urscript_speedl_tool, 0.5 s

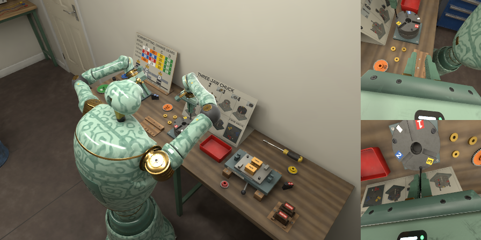R 23 1058 1135, 0 100 0, -73 0 68, 5. L -232 980 1195, 51 70 -49, -70 0 -72, 22. Base. Camera 1212, -2 71 71, 100 3 0

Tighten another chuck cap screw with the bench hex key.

speedl(in_tool([0.000, 0.001, -0.002, 0.00, 0.00, 1.30]), a=5) # right
rq_move(254) # right
speedl(in_tool([0.000, 0.000, 0.000, 0.00, 0.00, 0.00]), a=5) # left
rq_move(205) # left
set_base([0.000, 0.000, 0.000])
